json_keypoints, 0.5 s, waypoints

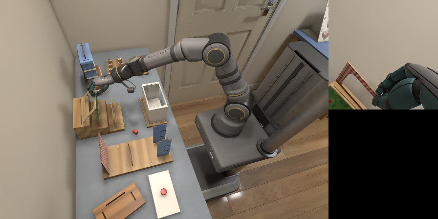R 624 -206 209, 53 1 -85, 85 3 53, 0, tips 13 33 104, 18 44 103, 4 43 103. Base. Camera 508 349 810, -20 -55 -81, -96 27 5
{"arm": {"points": [560.7, -207.6, 310.9, 615.9, -206.1, 203.9, 632.9, -205.6, 214.6], "thumb": [13.1, 33.5, 104.4], "index": [17.9, 43.7, 102.7], "middle": [4.1, 43.1, 102.9]}, "base": [0.0, 0.0, 0.000]}

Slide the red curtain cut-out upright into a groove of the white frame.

{"arm": {"points": [612.7, -207.2, 399.5, 611.4, -209.9, 279.1, 631.6, -209.1, 280.5], "thumb": [13.1, 44.0, 100.5], "index": [17.4, 38.5, 100.5], "middle": [4.2, 38.8, 100.4]}, "base": [-0.1, 0.0, 0.000]}
